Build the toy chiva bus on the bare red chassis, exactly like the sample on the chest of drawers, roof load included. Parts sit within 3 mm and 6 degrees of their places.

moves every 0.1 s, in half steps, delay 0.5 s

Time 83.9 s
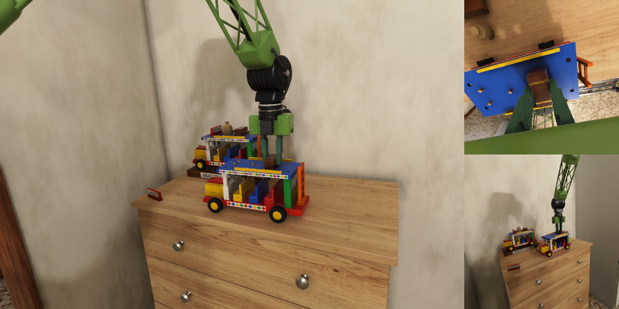C516 R523565441499600500590500456030e470417383

R498452501
R488446505500496500489
R457456516500490500500
R426474530500486500500
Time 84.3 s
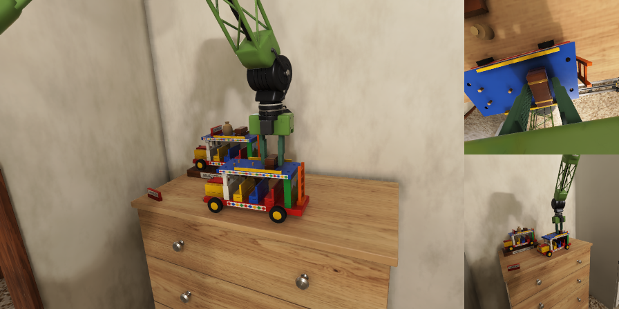C516 R523564441499600500590501456037e470417383

R402488539500478500500
R391496542500472500500
R388500543500468500500
R388502543500464500500
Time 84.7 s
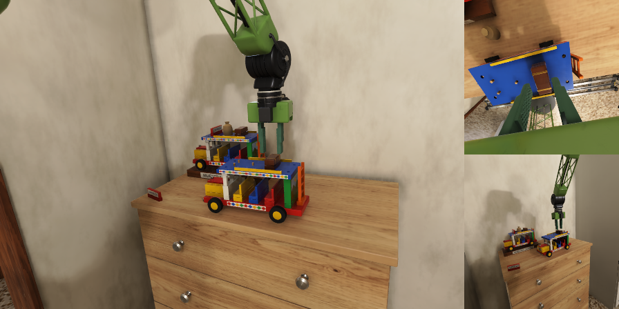C516 R522555441499600500590501457036e466412379

R390506544500460500500
R390510544500458500500
R390514544499458502500
R391516542499456502500
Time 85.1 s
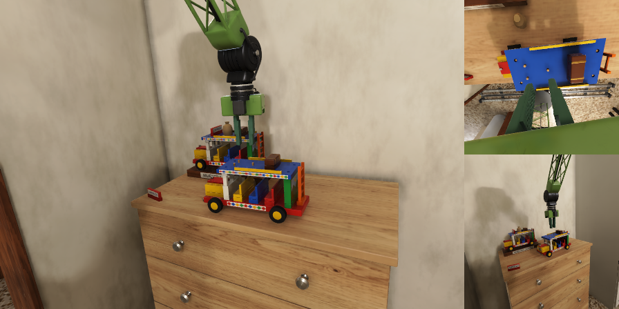C516 R502551449500600500596500472026e454407383

R393522540500456500500
R393528540500458500500
R395536541500458500500
R398544540500458500500
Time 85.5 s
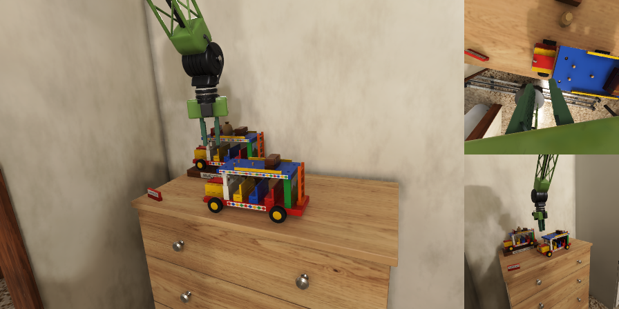C516 R478552459501600500600499501026e440405389

R405556538501462502500
R412570534501466502500
R430580529500470500500
R447584521500476500500
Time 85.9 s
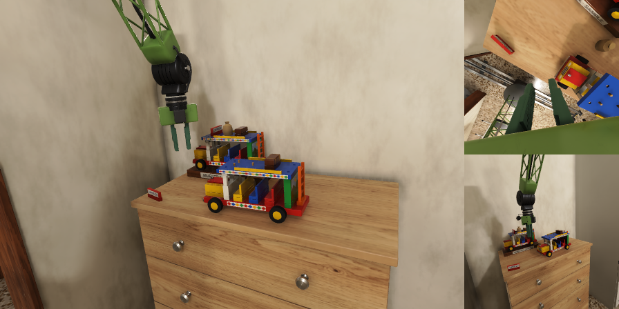C516 R454557468501600500594500534026e427407398

R469572511502482501500
R486556506502488501500
R493542502500492500500
R496536501
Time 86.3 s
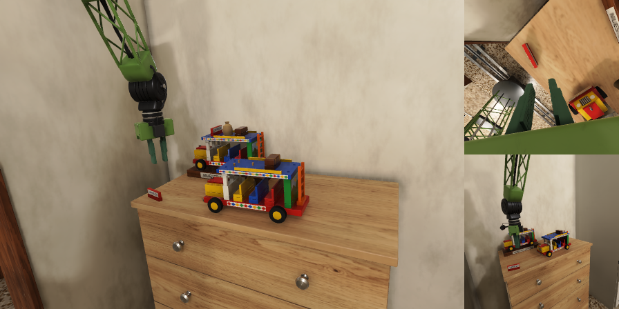C516 R433570477500600500580500560026e416414409

R498520499500498500500
R500504500
hold
hold
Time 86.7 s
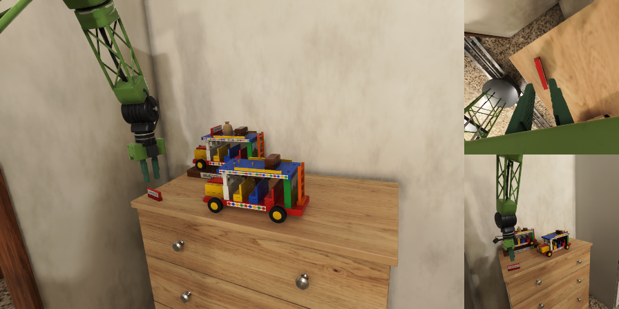C516 R425585480501600500570500571026e413424420

R501510502
R501520502
R501532502501500502500
R502536501
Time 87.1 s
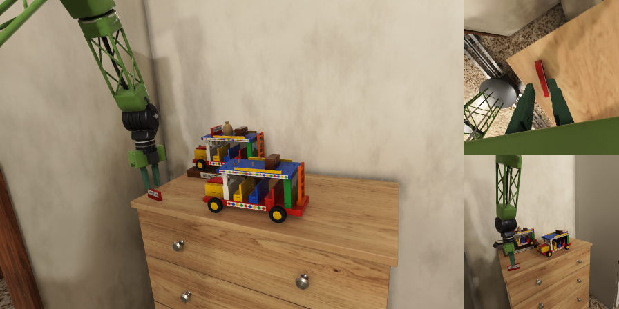C516 R425590480501600500569500573026e413427422

R502528501
R499516502500500500474
R500506500
hold
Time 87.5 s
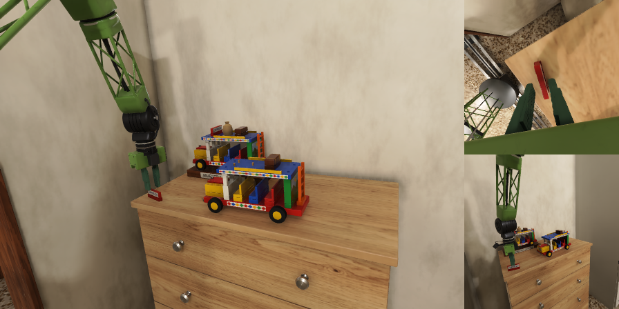C516 R425592480501600500569500573026e413429424

hold
hold
hold
R500496500
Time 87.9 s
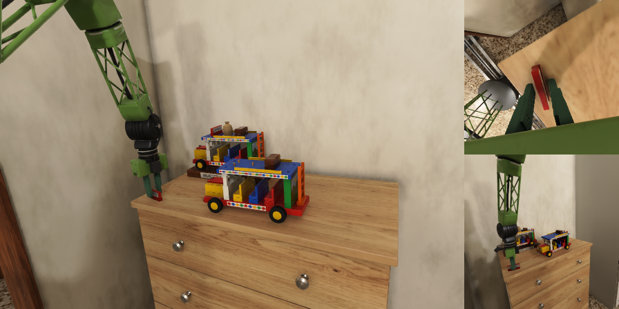C516 R425598481500600500569500573024e414433427

R500478500500504500500
R503454497500510500500
R512428493500516500500
R523410492500524500500
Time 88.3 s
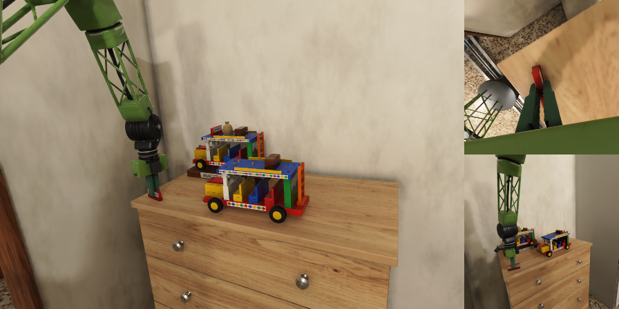C516 R425599481500600500569500573009e414433427

R540402485500534500500
R557404478500542500500
R573416472498546499500
R585430470498548499500
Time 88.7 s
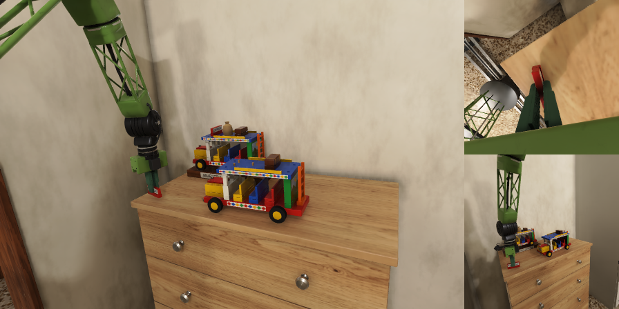C516 R425594480500600500571500570009e414430424

R594446468500550500500
R599458464500552500500
R604470463500552500500
R606478461500550500500
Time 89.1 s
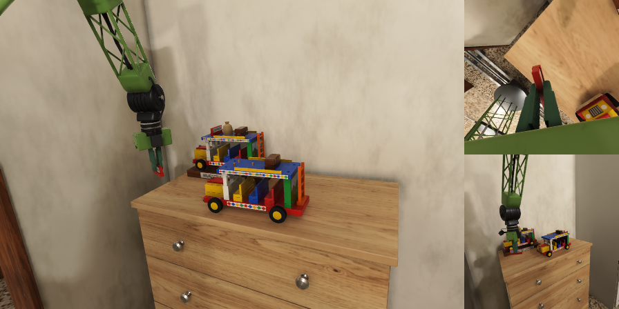C516 R434573477500600501586500550009e417416411

R608484462500548500500
R609490460498546499500
R606498461498540499500
R599502465500534500500
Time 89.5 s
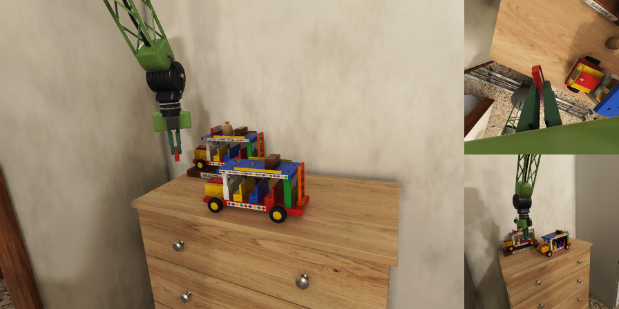C516 R454560470500600501599500514009e428408399

R582510471500524500500
R561516477501516498500
R538520486499510498500
R517518493
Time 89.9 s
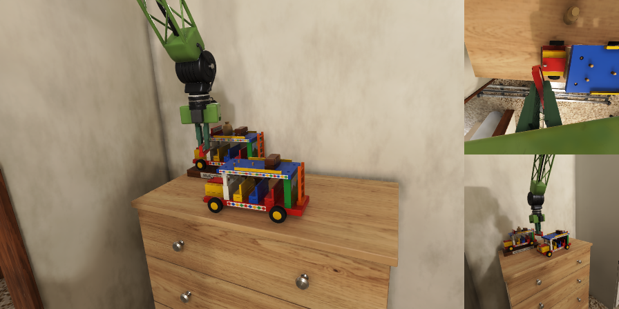C516 R478556461499600500597501477009e441408392

R504510499500502500500
hold
R500500500
hold
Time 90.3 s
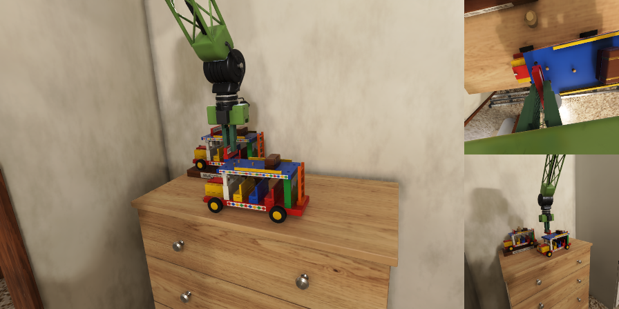C516 R496558454499600501591501458009e452410388

hold
hold
hold
R501502502
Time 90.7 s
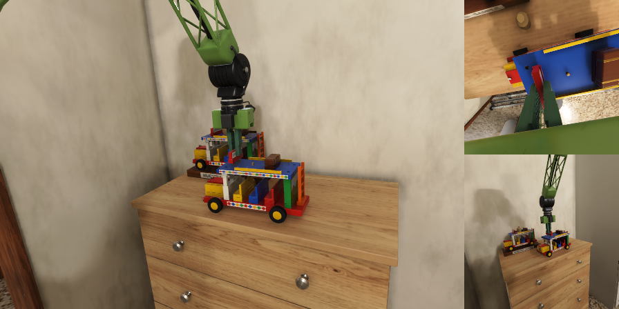C516 R498561453500600500590500456009e454412389

R501506504
R501510502
R500510500
R500510500
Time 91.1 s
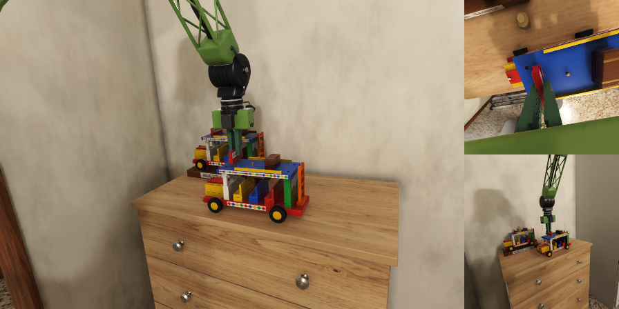C516 R498561453500600500590500456009e454412389

R500510500
R500510500
R500510500
R500510500
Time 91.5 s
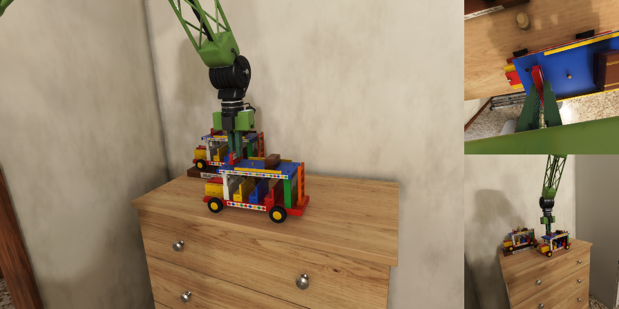C516 R498562454500600500590500456009e455413390

R500510500500498500500
R500500500500500500500
hold
hold
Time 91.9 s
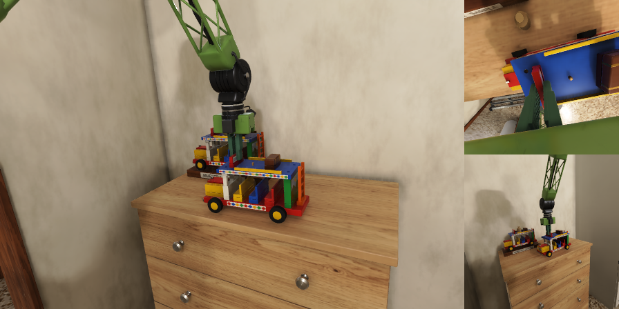C516 R498564454500600500590500456009e455414391

hold
hold
hold
R500502500500498500510
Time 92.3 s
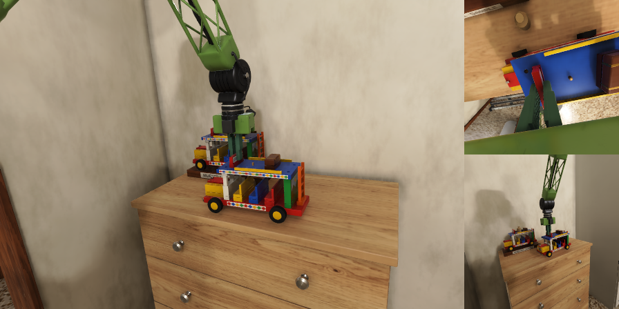C516 R498564454500600500590500456009e455414391

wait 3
R500496500
R500486500
R499470502
R503452511500504500500
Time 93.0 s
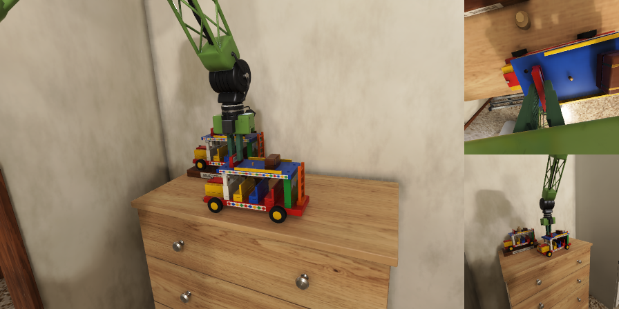C516 R498565454500600500590500457018e455414391

R508442528500510500537
R518452558498518499500
R526472585498526499500
R529506597500532500500
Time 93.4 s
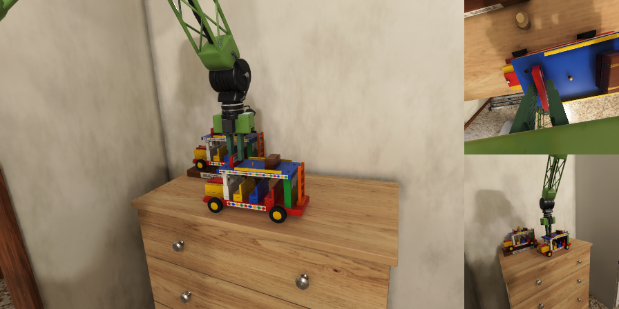C516 R498563454500600500590500457019e455413390

R529534590500536500500
R524564572500538500500
R515590553502536501500
R509594532502532499500
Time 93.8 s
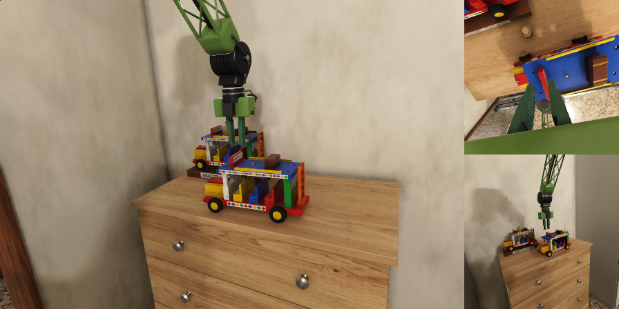C516 R500552460500600500586500450028e453411390

R505588516501526498500
R503572509500518500500
R501554502502512501500
R500538500502508499500
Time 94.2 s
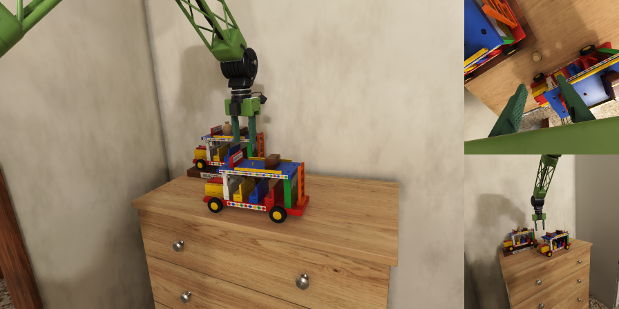C516 R506558479500600499570499429056e457425402

R500532500
R501520502500502500500
R501506498
hold
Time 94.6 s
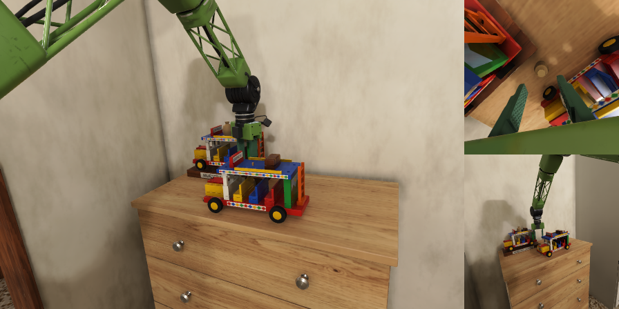C516 R508577484500600499555499416056e462438411

hold
R502518501
R504536501
R504554501
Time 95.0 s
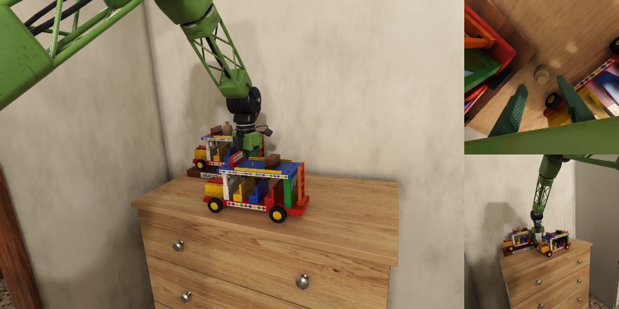C516 R508584485500600500551500414056e463441413

R502560501
R500546500
R500530500500502500468
R498512499
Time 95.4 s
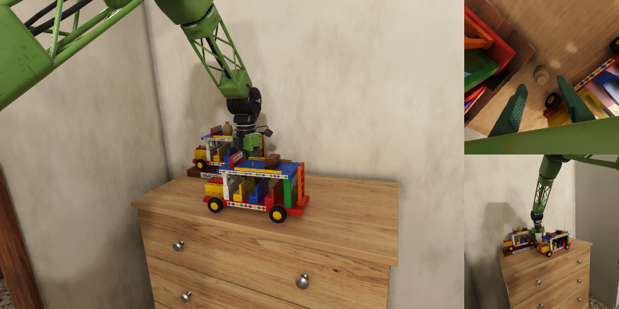C516 R508585484500600500551500414056e463442413

hold
hold
hold
hold
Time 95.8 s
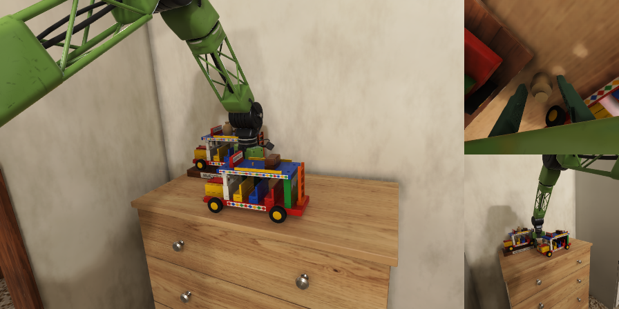C516 R509597484500600500551500414056e466450417

R500496500
R500476500500502500500
R501452498500504500500
R501426496500510500500
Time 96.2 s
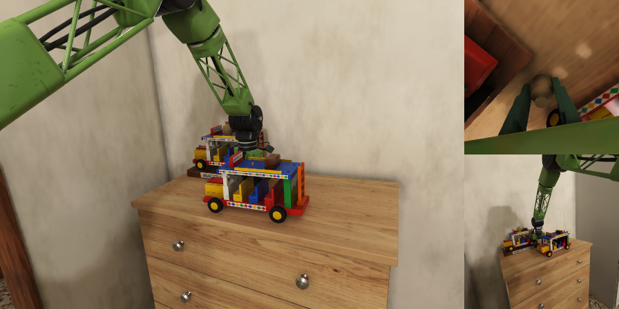C516 R508598484500600500551500414037e466451418

R500408492500514500500
R500394481500520500500
R501386471500524500500
R503390455500526500500
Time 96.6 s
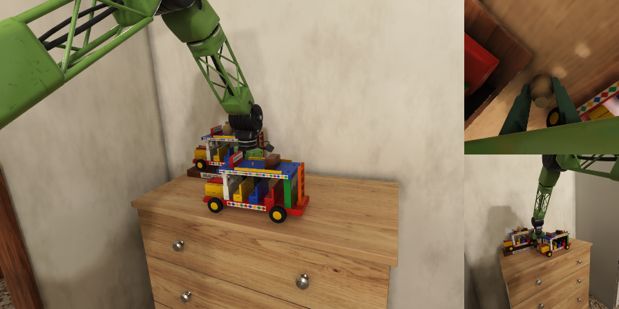C516 R508596484500600500550500413037e466449417

R504400439498528501500
R504418418498528501500
R505442401500526500500
R504472399500520500500
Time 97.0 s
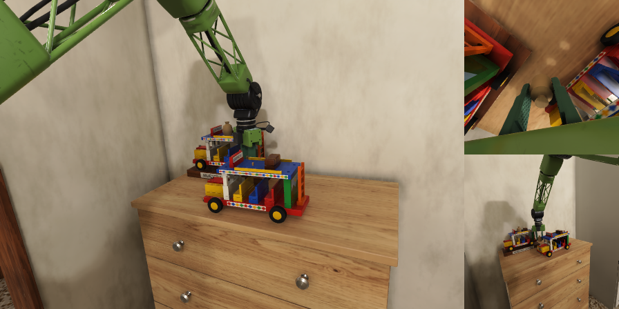C516 R508577482500600500540500409037e462436409

R505498408498516501500
R504528439498510501500
R502544467500506500500
R500540487
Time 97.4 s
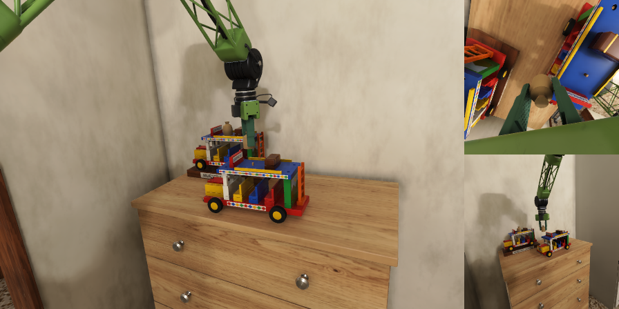C516 R509555469500600500521500402037e458419395

R501526498
R500512500
hold
hold
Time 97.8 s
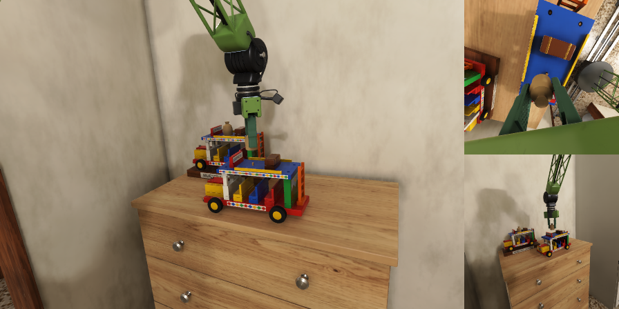C516 R510554450500600500508500400037e459410384

hold
hold
R500504500
R500508500
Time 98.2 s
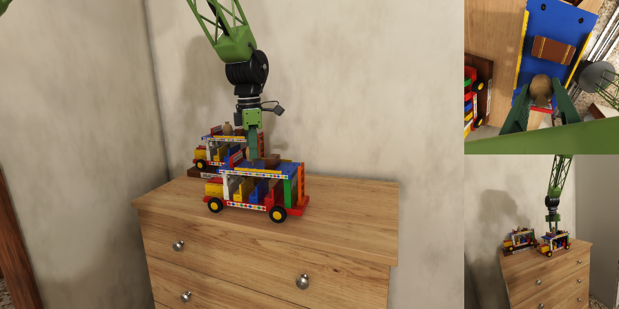C516 R510560448500600500507500400037e461413386

R500510500
R500510500
R500508500
R500510500
R500510500
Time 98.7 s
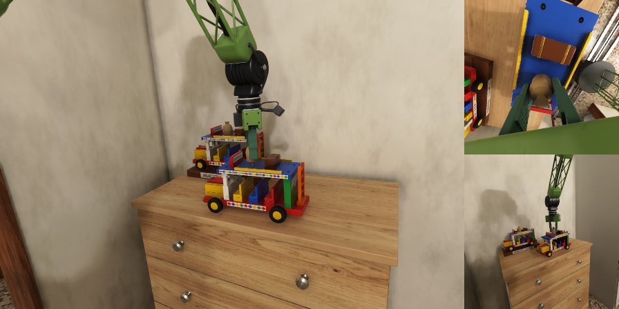C516 R510560448500600500507500400037e461413386

R500510500
R500508500
R500510500
R500512500499500502500
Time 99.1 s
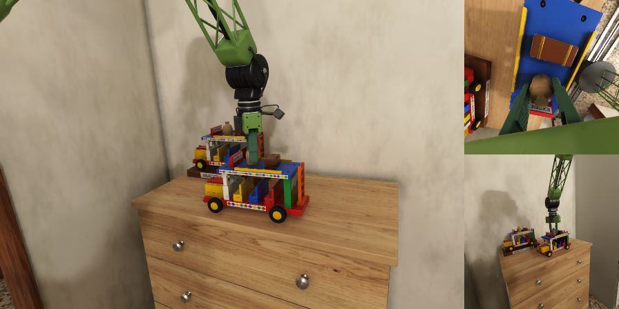C516 R510563448500600500507500400037e462414387

R500500500500500500500
hold
hold
hold
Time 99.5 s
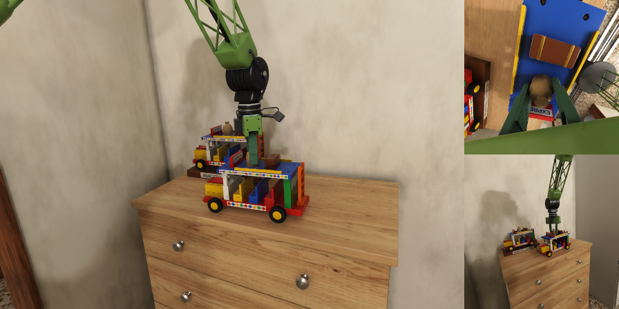C516 R510564448500600500507500400037e462415387

hold
hold
R500500500500500500510
hold
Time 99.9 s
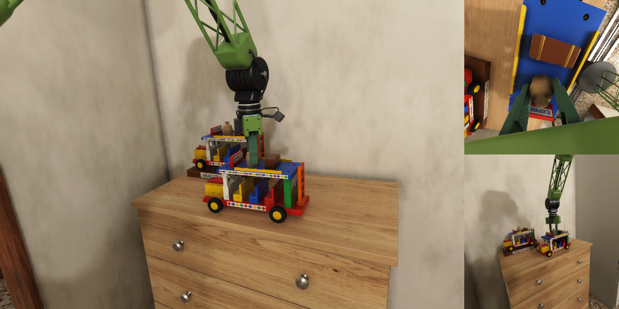C516 R510564448500600500507500400037e462415387

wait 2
R500498500
R500484500
R500464500
R500436500499496502500
R499416498499488502500
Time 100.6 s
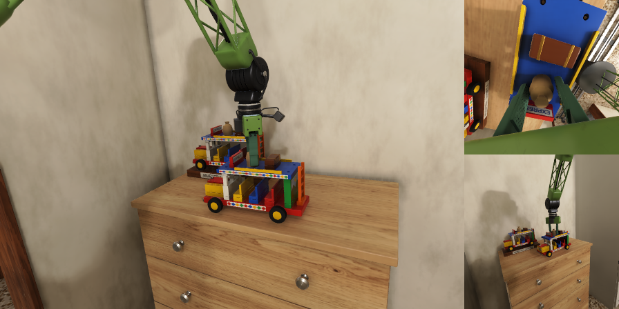C516 R510564448500600500507500400047e462415387

R492410485500472500500
R482418469500454500533
R477436459500444500500
R471456451500440500500
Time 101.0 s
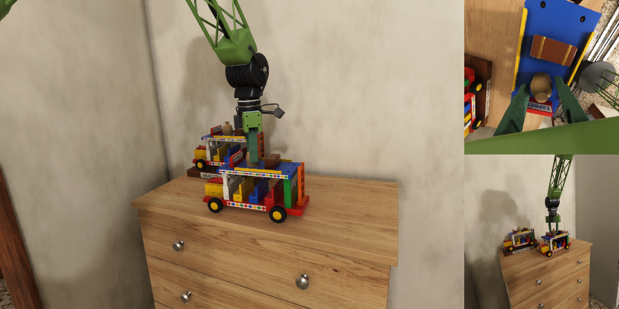C516 R510560448500600500507500400047e461413385

R467470444500440500500
R464482439500442500500
R466492441498448501500
R468498446498454501500
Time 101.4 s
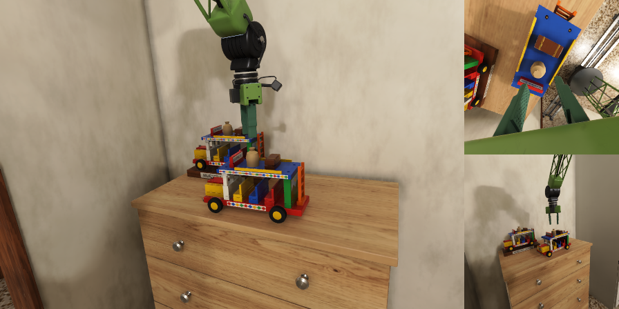C516 R508542445500600500528500404048e454403376

R474512456500464500500
R479520466500476500500
R489522482499486502500
R497518495500492500500
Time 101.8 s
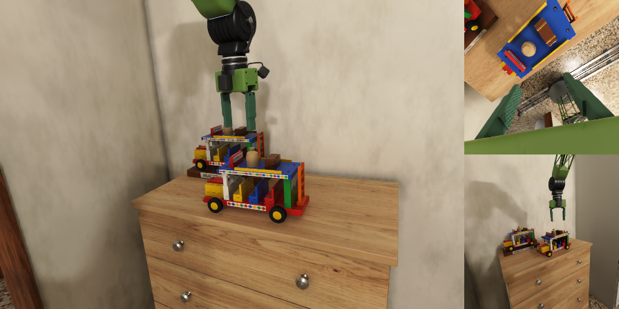C516 R501534433500600501567500426080e447393366

R500510500
hold
R500500500
hold
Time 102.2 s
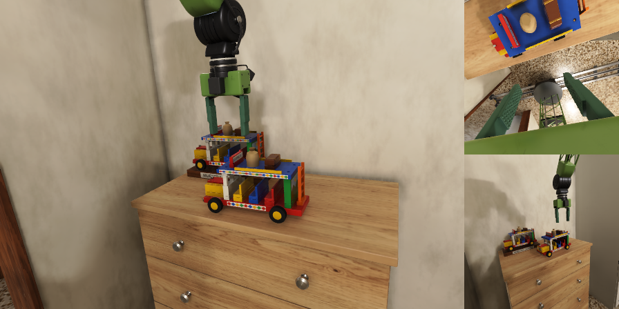C516 R495536423500600500585500448080e444390361

hold
hold
hold
hold
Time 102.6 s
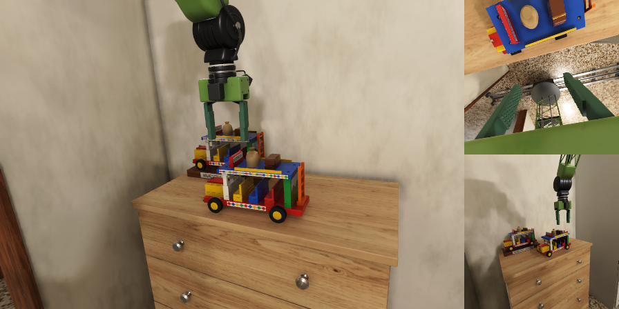C516 R494539422500600500587500451080e445390362

hold
hold
hold
hold
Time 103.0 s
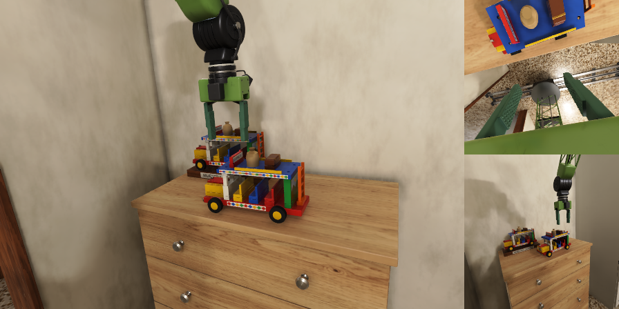C516 R494539422500600500587500451080e445390362

hold
hold
hold
hold
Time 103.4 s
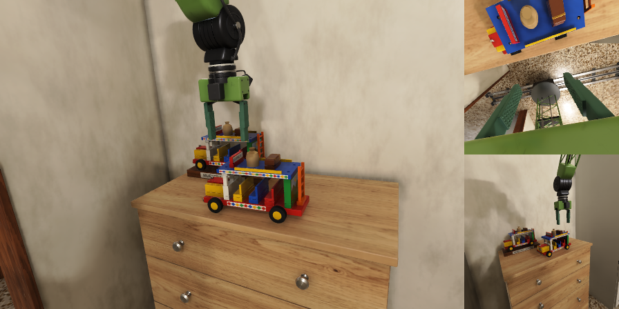C516 R494539422500600500587500451080e445390362

done
